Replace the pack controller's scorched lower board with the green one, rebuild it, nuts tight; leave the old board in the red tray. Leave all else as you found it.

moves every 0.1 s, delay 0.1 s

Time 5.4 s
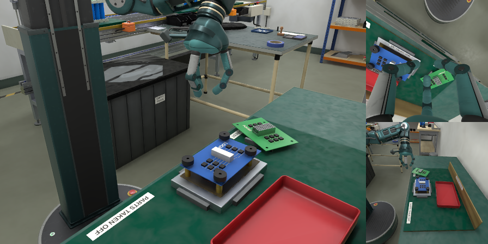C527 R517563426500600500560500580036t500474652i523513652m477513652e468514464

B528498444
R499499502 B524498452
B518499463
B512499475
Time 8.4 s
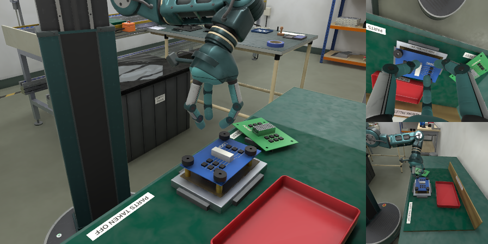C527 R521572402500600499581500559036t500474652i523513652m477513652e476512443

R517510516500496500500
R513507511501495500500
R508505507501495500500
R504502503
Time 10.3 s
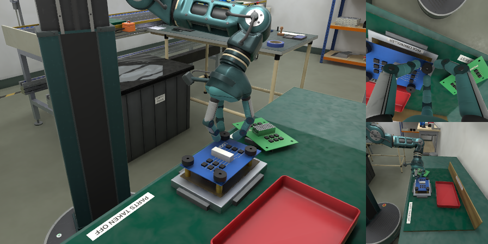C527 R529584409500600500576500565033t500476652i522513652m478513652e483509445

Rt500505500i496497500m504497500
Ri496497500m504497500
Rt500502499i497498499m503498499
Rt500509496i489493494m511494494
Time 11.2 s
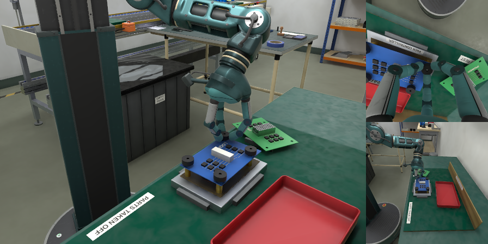C527 R528584409500600500576500565019t500483651i516509651m485509651e483508445

R501499500500454499500
R500499501499446500500t500518491i478487486m522487486
R500499501499445500500t500520489i475485483m525486483
R500499500500445500500t500522487i473484480m527484480
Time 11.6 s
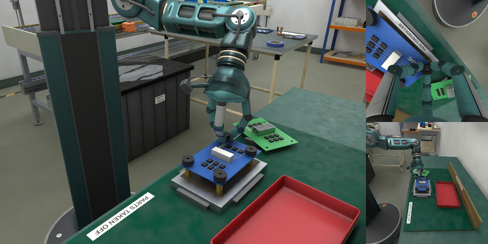C527 R529584409500600500531500595018t500483651i515509651m485509651e474515450

R500499500500446499500t500517491i479488486m521488486
R500499501500448499500t500506497i492496496m508495496
R499499501499452499500t500499500i501500500m499500500
R500498500499468499500t500498500m499501500
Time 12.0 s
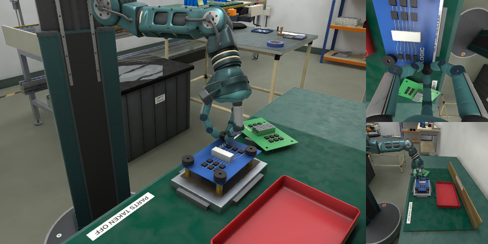C527 R529584409500600500452499588019t500482651i515509651m485509651e461519453

R500496500500489500500t500498500i501501500m499501500
R499497501500514500500t500498500i501501500m499501500
R499499500500535500500t500496500i504502500m496502500
R500500500501546500500t500495500i504503500m496503500
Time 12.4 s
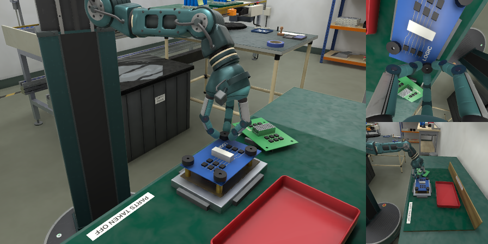C527 R529583409500600500436500577024t500479652i518510652m483510652e459520453

R500500500500551500500
R500500500500553500500t500497501m497502501
R501500500500553500500
R501500500500552501500i501501501
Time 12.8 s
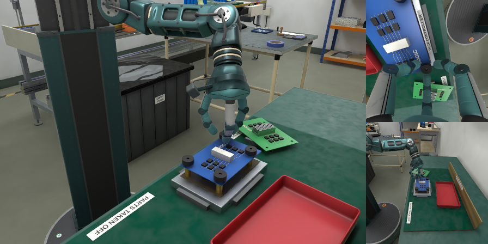C527 R528583410501600500495500600033t500475652i522512652m479512652e468517452

R501500500501552501500
R501500500501553500500
R500499499500553500500
R500499499500552500500
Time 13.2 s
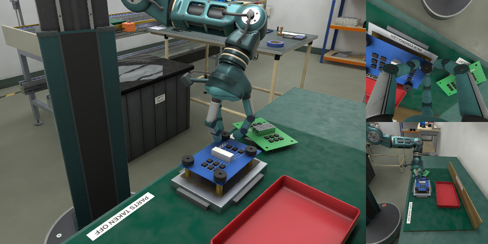C527 R529583410501600500575499566036t500473653i523513653m477513653e483509446

R500500499500552500500
R500500500501552500500
R499499499501552500500
R499499499500553500500
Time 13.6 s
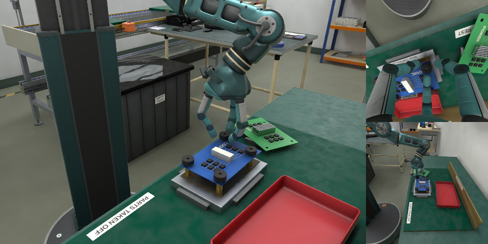C527 R529583410501600499600499502036t500473653i523513653m477513653e492499436

R499500499500553500500
R500500499501552500500
R500500500501552500500
R499500500500552499500
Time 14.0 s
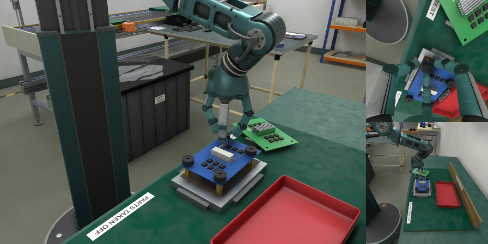C527 R529583409500600499571499430036t500473653i523513653m477513653e490497429

R499500500500552499500
R499500501500553500500
R499500500500553500500
R499500500501552499500
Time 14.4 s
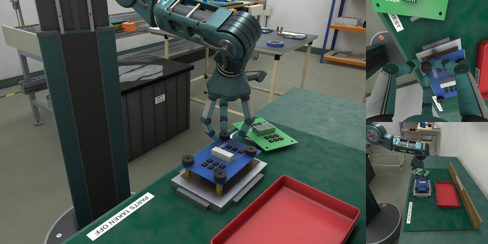C527 R529583409500600499489499401036t500473653i523513653m477513653e478507432

R500500501501552499500
R500501501500552500500
R499501501500552500500
R499500501500552500500
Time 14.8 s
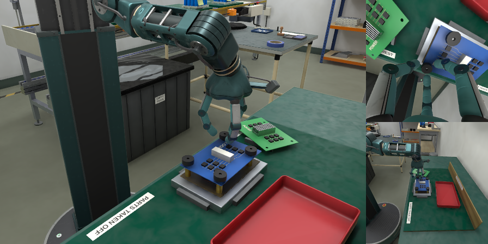C527 R529583409500600500421500438036t500473653i523513653m477513653e465516441

R500500501500553500500
R501500500499541499500t500506500i495497500m504497500
R501501500499519499500
R500502500t500506500i495497500m505497500
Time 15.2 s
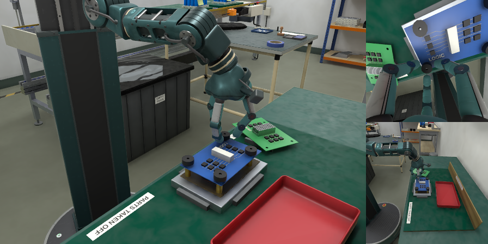C527 R529583409500600500400500507035t500475653i522513653m478513653e458520450

Rt500502500m502499500
Rt500507497i490494495m509495496
Rt500502500i498499500m502499500
Rt500505498i493496497m506497497
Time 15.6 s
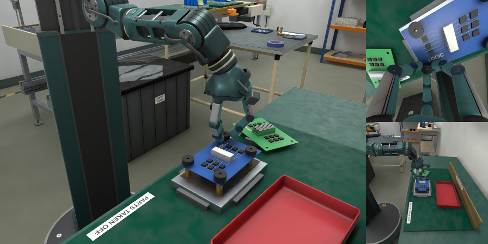C527 R529584409500600500401500511021t500481652i516509652m483510652e458520450

R500499500500488500500t500510496i487493494m512493494
R499500500500467501500t500513494i483490491m516491492
R499500500500452501500t500511495i485491492m514492493
R500500500501448500500i486492492m512493493
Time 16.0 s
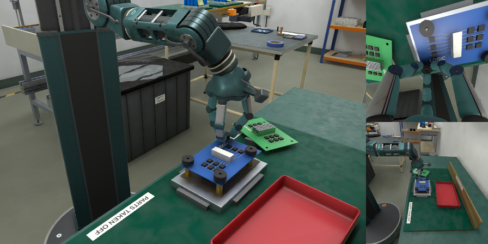C527 R529584409500600499402499478019t500482652i515509652m485509652e459519448

R499500500501447500500i487493493m512493494
R499500500500447500500t500509496i488493494m511494495
R499500500500447500500i489493494m510494495
R499500500500447501500
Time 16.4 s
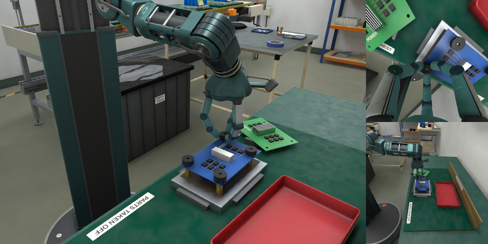C527 R529584409501600499448500414019t500482652i515509652m484509652e469514438

R499500500500447501500t500508496i489494494m510494495
R499500500500447501500
R499500500500448500500
R499500500500448500500t500509496i488493493m511494494
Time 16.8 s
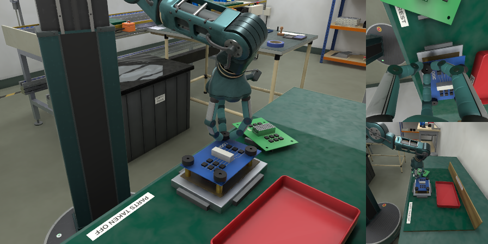C527 R529584409501600499526499403019t500482652i516509652m484509652e482504430

R499499500500448501500t500510496i487492493m511493494
R500500500500447501500
R500500500500447500500m512493494
R500499499499447500500
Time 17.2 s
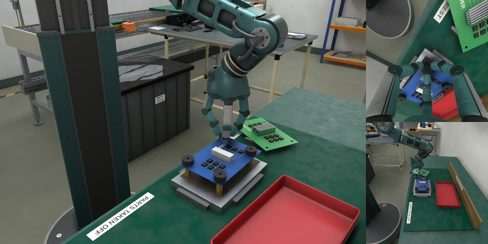C527 R529584410500600500587500451019t500482652i515509652m484509652e493495430

R500500499499447500500
R500500499499447500500
R500500500499448500500
R500500500499448500500
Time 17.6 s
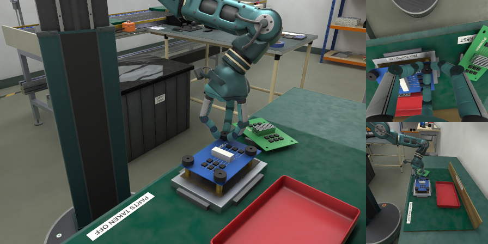C527 R529583410501600500598499519019t500482652i515509652m484509652e490502439

R500500499500447500500
R500500500500447500500
R500500500499448500500
R500500500499448500500
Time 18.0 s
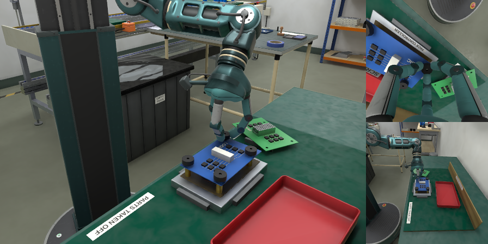C527 R529583410500600500545499589019t500482652i515509652m484509652e478512448

R500500500500447500500
R500500500500447500500t500509496i488493494m511493494
R500500500500449499500t500505498i494496497m506497497
R500500500500451499500t500501500i499500500m501500500
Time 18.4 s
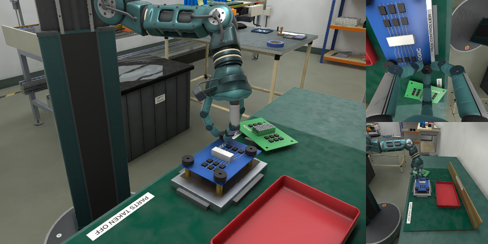C527 R529583409500600500468499595019t500482652i515509652m484509652e465518452

R500500500499460499500t500499500i501500500m499500500
R500499500499480500500t500498500i501501500m499501500
R500499500500503500500t500498499i502501499m498501499
R500499500500527500500t500498500m498501500
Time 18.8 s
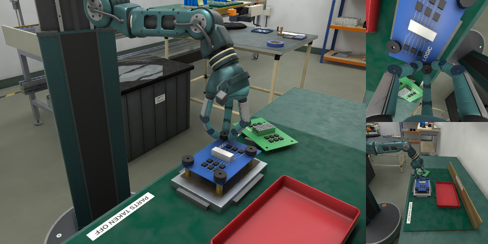C527 R529583409500600500429500571023t500480653i517510653m483510652e458520453

R500500501500542500500t500495500i505503500m495503500
R500500501500550500500t500495500
R500500500500554500500t500496500
R501500499500555500500
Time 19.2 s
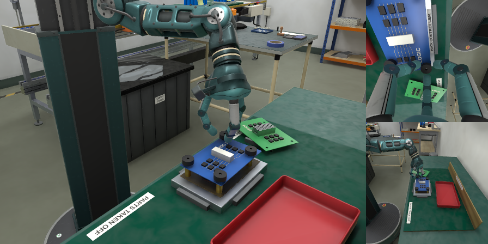C527 R528583410501600500487500599034t500475652i522513652m478513652e464519453

R501500499500554500500
R501500500501554500500
R501500500501555500500
R500499499500555501500
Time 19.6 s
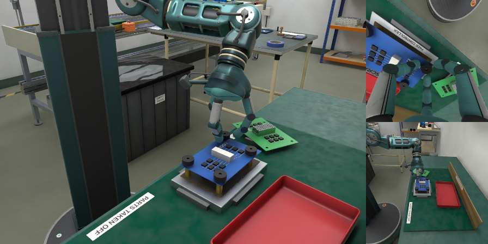C527 R529583410501600500565499576036t500474652i523513653m477513652e478512448

R500499499500554501500
R500499499501554500500
R500500500501554500500
R499500499500554500500
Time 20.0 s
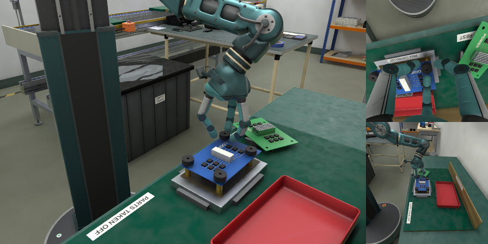C527 R529583410501600500600499504036t500474652i523513653m477513652e490501439

R499499499500555500500
R499499500501555500500
R500500500501554500500
R499501500500554500500
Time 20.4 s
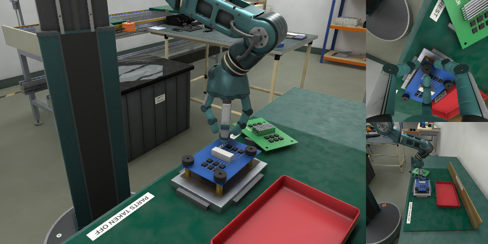C527 R529583409500600500570500429036t500474652i523513653m477513652e492496430

R500500499500554499500
R499500500500554499500
R499500501500555500500
R499500501501555500500
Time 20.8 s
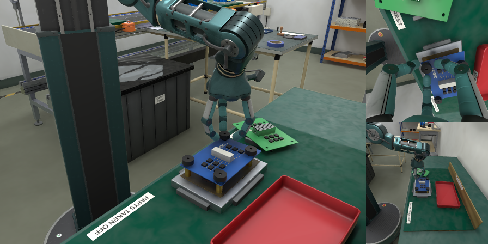C527 R529583409500600499495499400036t500474652i523513653m477513652e480505431

R499500500501554499500
R499500500500554499500
R499500501500554500500
R499500501500554500500
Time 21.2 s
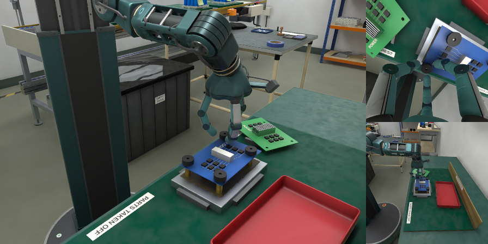C527 R529583409500600500423500436036t500474652i523513653m477513652e467515439

R500501500500554500500
R500501500499552500500
R501500501499548500500t500501500i499499500
R501500501500533499500t500504500i495497500m504498500
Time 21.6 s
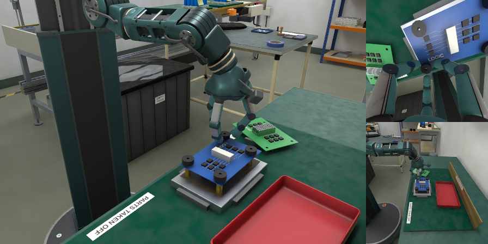C527 R528583409499600500401499511036t500474652i523513653m477513652e458519449

R501501500500514499500
Rt500504500i495497500
R500501500t500504500i496498500m504498500
Rt500504500m504498500
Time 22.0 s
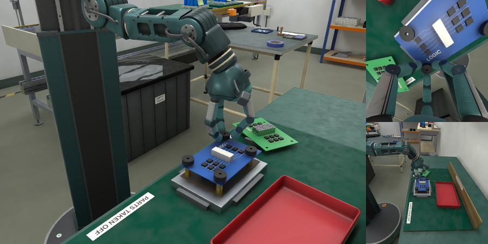C527 R529583409500600500405500532026t500479652i518510653m481511652e457520452

Rt500502499i496498498m503498499
R500500500500499500500t500504498i492495496m507496497
R500500500500485500500t500508496i488493493m511494494
R500500500500466500500t500506498i491495496m508495496
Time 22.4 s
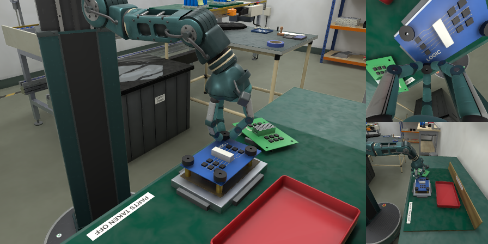C527 R529583409500600500404500528021t500481652i516509652m483510652e457520452

R500500500500454500500
R500500500500448500500t500507497i490494495
R500500500500446500500t500508496i489493494m509495495
R500500500500446500500t500509496i488493494m510494495
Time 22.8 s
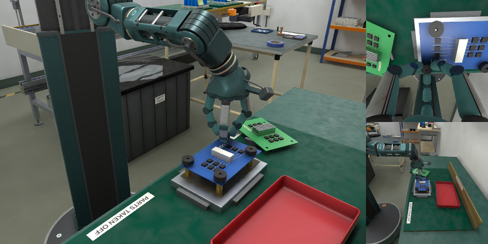C527 R529584409500600500409500459020t500481652i515509652m484509651e461518446

R500500500500445500500i488493493
R500500500500445501500
R500500500500445501500
R500500500500445501500
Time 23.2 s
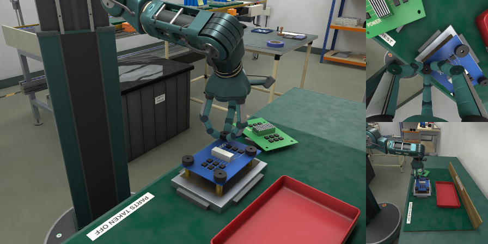C527 R529584409500600499469499405019t500482651i515509652m484509651e472511435

R500499500500446500500
R499499500500446500500
R499500500500445501500
R500500500500445501500
